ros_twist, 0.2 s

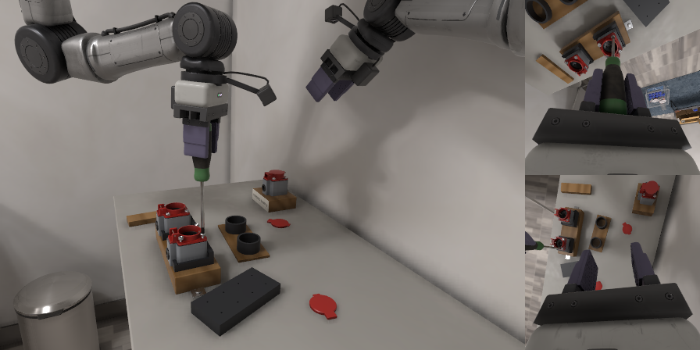R 294 -176 346, 29 60 -74, 91 -42 1, 50. L 113 -9 251, -1 5 -100, -99 -11 0, 29. Base. Camera -353 -271 372, 91 30 -30, 33 -94 4

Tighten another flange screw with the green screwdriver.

right_twist: {linear: {x: 0.000, y: 0.000, z: 0.000}, angular: {x: 0.00, y: 0.00, z: 0.00}}
right_gripper: {position: 0.050}
left_twist: {linear: {x: 0.004, y: 0.000, z: -0.001}, angular: {x: 0.01, y: 0.00, z: -2.25}}
left_gripper: {position: 0.000}
cmd_vel: {linear: {x: 0.000, y: 0.000}, angular: {z: 0.00}}
